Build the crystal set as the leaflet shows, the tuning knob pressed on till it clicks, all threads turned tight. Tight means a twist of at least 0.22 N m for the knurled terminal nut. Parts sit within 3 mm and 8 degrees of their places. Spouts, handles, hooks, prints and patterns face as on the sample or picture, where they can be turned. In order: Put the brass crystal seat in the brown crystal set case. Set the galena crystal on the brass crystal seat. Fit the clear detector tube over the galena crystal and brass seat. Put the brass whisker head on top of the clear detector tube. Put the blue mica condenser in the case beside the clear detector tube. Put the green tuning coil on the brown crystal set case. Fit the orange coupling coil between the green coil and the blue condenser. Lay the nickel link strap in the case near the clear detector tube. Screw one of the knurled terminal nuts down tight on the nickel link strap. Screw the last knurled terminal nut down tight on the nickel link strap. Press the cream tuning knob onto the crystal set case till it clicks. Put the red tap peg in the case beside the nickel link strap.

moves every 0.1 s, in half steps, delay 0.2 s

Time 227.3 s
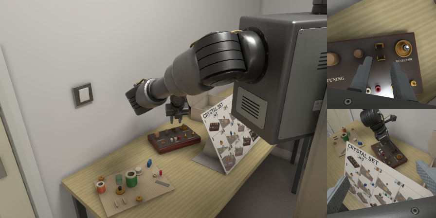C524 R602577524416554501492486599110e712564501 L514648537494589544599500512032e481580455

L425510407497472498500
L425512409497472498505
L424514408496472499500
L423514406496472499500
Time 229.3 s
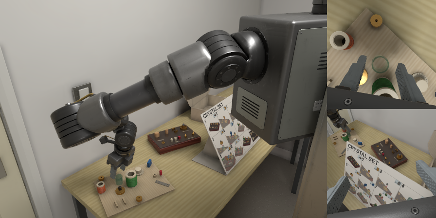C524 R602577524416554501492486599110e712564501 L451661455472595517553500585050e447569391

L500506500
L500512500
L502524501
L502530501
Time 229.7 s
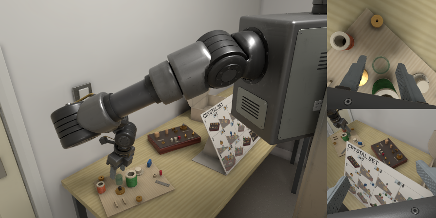C524 R602577524416554501492486599110e712564501 L451662455472595517553500585050e447570391

L502530501
L500524500
L500518500
L500510500
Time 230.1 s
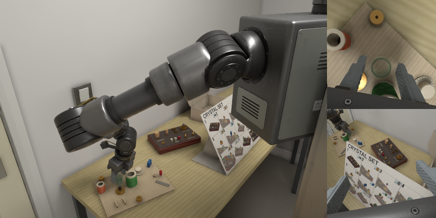C524 R602577524416554501492486599110e712564501 L452668455472595517554500584050e448572391

hold
hold
L500500500500500500478
hold
hold
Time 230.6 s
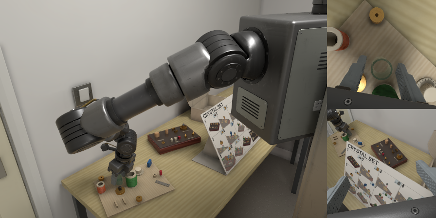C524 R602577524416554501492486599110e712564501 L451670455472595517554500584050e449574391

hold
hold
hold
L500494500
L500488500
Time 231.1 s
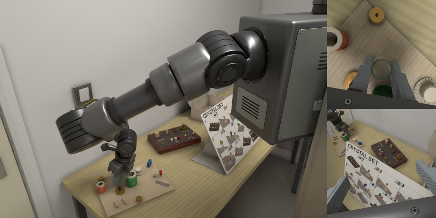C524 R602577524416554501492486599110e712564501 L451670455472595517554500584030e449574391

L501476506
L506466512500502500500
L514458528500510500500
L523458547502516501500
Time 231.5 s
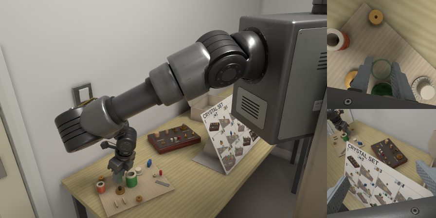C524 R602577524416554501492486599110e712564501 L452666456472595517554500584030e449573391

L535462571502524504500
L544468588502528504500
L552472598503532502500
L556476602503532502500
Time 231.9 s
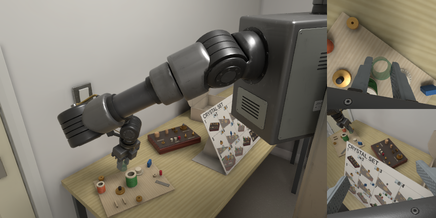C524 R602577524416554501492486599110e712564501 L457658467473594522564500577030e448572397

L562480601505534504500
L566482599505534504500
L570482597503532502500
L571484595503530502500
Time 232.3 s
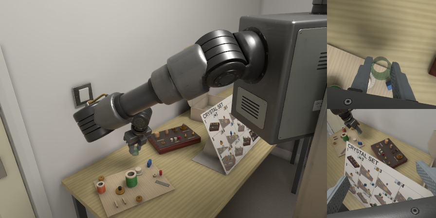C524 R602577524416554501492486599110e712564501 L469654487478593530580500560030e453577411

L572486594503530502500
L575488591503530502500
L578488590503530500500
L580488590501530498500
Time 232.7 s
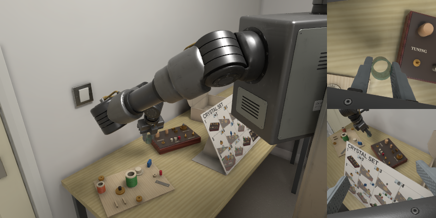C524 R602577524416554501492486599110e712564501 L485651509484592536592501539030e463581431

L580492587500528500500
L583494586500528500500
L583496586498528499500
L582496584496530499500
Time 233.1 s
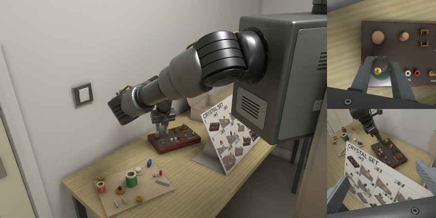C524 R602577524416554501492486599110e712564501 L501649527492592539598500519030e474581447

L581500582493530500500
L578504580493528500500
L569506571493524500500
L555504556494520501500
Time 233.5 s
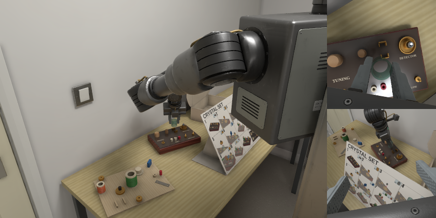C524 R602577524416554501492486599110e712564501 L515649541499593536600500501030e485578460

L539504539496514502500
L522502524497508500500
L507502510
hold
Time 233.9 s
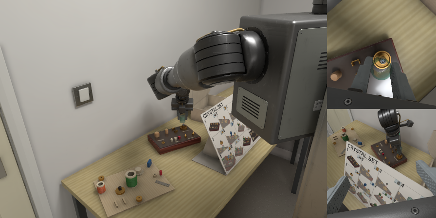C524 R602577524416554501492486599110e712564501 L526650552503595532599501488030e502572472

L500500500
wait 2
L501502498
L501506498
L501512498
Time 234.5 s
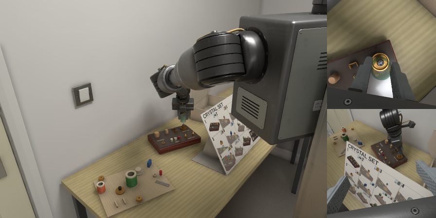C524 R602577524416554501492486599110e712564501 L527650553504595532599500488030e505571474

L502518501500502500500
L503524500
L503526500
L498528499
